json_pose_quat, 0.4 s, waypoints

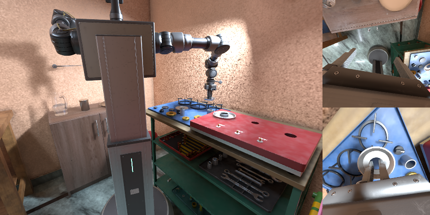R 255 -712 121, 0 0 -100, -100 2 0, 16. L 584 187 392, 0 0 -100, 0 -100 0, 110. Base. Camera -837 16 436, 92 -25 -30, -27 -96 -2
{"right": {"position": [0.255, -0.712, 0.121], "rotation": [0.000, 0.700, -0.715, -0.001], "gripper": 0.016}, "left": {"position": [0.584, 0.187, 0.392], "rotation": [0.000, 1.000, 0.000, 0.000], "gripper": 0.110}, "base": [0.000, 0.000, 0.000]}

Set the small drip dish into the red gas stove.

{"right": {"gripper": 0.019}, "base": [0.000, 0.000, -0.050]}
